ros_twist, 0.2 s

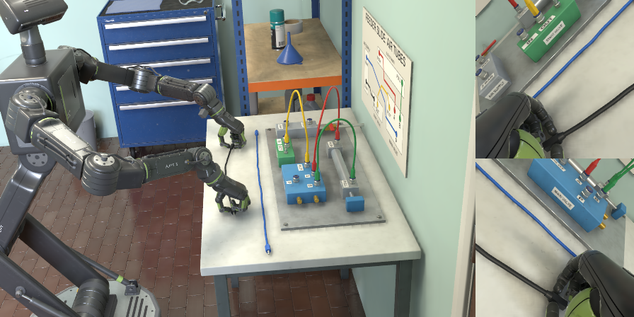R 584 -210 817, -9 -1 -100, 99 14 -9, 5, tips 18 32 106, 18 59 107, 7 44 74, -10 40 66, -21 39 59. L 575 224 817, -9 1 -100, -98 17 9, 5, tips 17 -31 107, 19 -59 108, 6 -44 74, -10 -41 66, -21 -39 60. Base. Camera 684 -1778 1802, -4 89 -46, 100 1 -8

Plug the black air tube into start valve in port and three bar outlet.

right_twist: {linear: {x: 0.000, y: 0.000, z: 0.000}, angular: {x: 0.00, y: 0.00, z: 0.00}}
right_gripper: {position: 0.000}
right_thumb: {thumb_x: 0.005, thumb_y: 0.020, thumb_z: -0.010}
right_index: {index_x: 0.002, index_y: -0.011, index_z: -0.004}
right_middle: {middle_x: 0.000, middle_y: 0.000, middle_z: -0.008}
right_ring: {ring_x: 0.001, ring_y: -0.001, ring_z: -0.013}
right_little: {little_x: -0.002, little_y: 0.000, little_z: -0.016}
left_twist: {linear: {x: 0.000, y: 0.000, z: 0.000}, angular: {x: 0.00, y: 0.00, z: 0.00}}
left_gripper: {position: 0.000}
left_thumb: {thumb_x: 0.002, thumb_y: -0.022, thumb_z: -0.015}
left_index: {index_x: 0.003, index_y: 0.018, index_z: -0.011}
left_middle: {middle_x: 0.000, middle_y: 0.001, middle_z: -0.016}
left_ring: {ring_x: 0.000, ring_y: 0.000, ring_z: -0.016}
left_little: {little_x: 0.000, little_y: 0.000, little_z: -0.014}
cmd_vel: {linear: {x: 0.000, y: 0.000}, angular: {z: 0.00}}
